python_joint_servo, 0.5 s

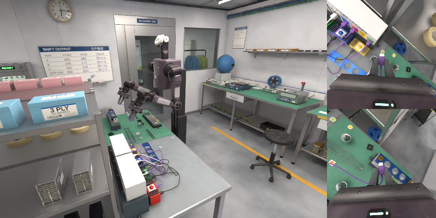R joints -2 -3 4 122 -51 -87 2, 495 -169 275, 53 5 -85, 62 -70 35, 16. L joints -6 -1 4 125 14 -85 16, 494 271 276, 54 4 -84, 49 -83 27, 16. Torso joints 922. Base. Camera 740 1393 790, -40 -84 -36, -90 44 -2
right.servo_j([-0.031, -0.046, 0.062, 2.125, -0.897, -1.513, 0.031])
right.gripper.move(0.016)
left.servo_j([-0.112, -0.025, 0.068, 2.173, 0.240, -1.486, 0.279])
left.gripper.move(0.016)
torso.move(0.922)
base.move(0.000, 0.000, 0.000)

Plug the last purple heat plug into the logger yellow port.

right.servo_j([-0.030, -0.049, 0.067, 2.124, -0.899, -1.513, 0.026])
right.gripper.move(0.000)
left.servo_j([-0.112, -0.020, 0.060, 2.174, 0.242, -1.487, 0.286])
left.gripper.move(0.000)
